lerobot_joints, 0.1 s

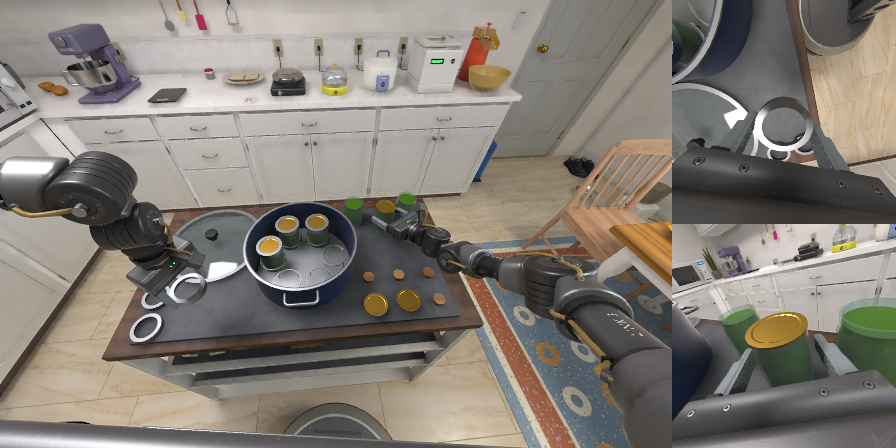R joints 58 25 -102 54 24 9 -101, 751 -141 70, 75 63 -21, 64 -77 0, 81. L joints 107 56 -116 133 -75 -2 52, 385 352 180, 0 0 -100, -93 38 0, 72. Torso joints 808. Camera 129 4 684, 68 3 -73, 4 -100 0
{"right_j1.pos": 57.5, "right_j2.pos": 25.1, "right_j3.pos": -101.7, "right_j4.pos": 54.1, "right_j5.pos": 23.9, "right_j6.pos": 8.7, "right_j7.pos": -101.4, "right_grip.pos": 73, "left_j1.pos": 106.7, "left_j2.pos": 56.3, "left_j3.pos": -116.4, "left_j4.pos": 132.9, "left_j5.pos": -74.6, "left_j6.pos": -1.8, "left_j7.pos": 52.2, "left_grip.pos": 66, "t1.pos": 808.5}

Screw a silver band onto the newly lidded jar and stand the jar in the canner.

{"right_j1.pos": 57.5, "right_j2.pos": 25.1, "right_j3.pos": -101.7, "right_j4.pos": 54.1, "right_j5.pos": 23.9, "right_j6.pos": 8.6, "right_j7.pos": -101.5, "right_grip.pos": 37, "left_j1.pos": 106.7, "left_j2.pos": 56.4, "left_j3.pos": -116.5, "left_j4.pos": 132.9, "left_j5.pos": -74.6, "left_j6.pos": -1.8, "left_j7.pos": 52.1, "left_grip.pos": 57, "t1.pos": 808.5}
